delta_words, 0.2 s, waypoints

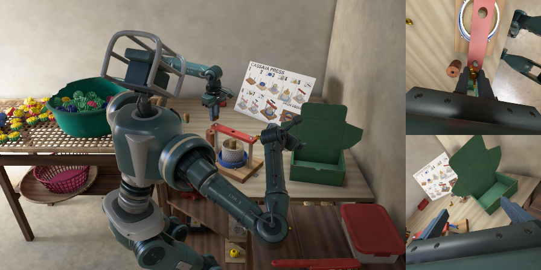R 293 694 1071, 47 48 74, 72 28 -64, 110. L 22 764 1362, 0 100 -1, -71 -1 -70, 18. Base. Camera 986, -2 53 85, 100 4 0

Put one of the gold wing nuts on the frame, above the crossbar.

R right 0 L right 4 down 5 near 6 tipaway 0 close 18 B500500500
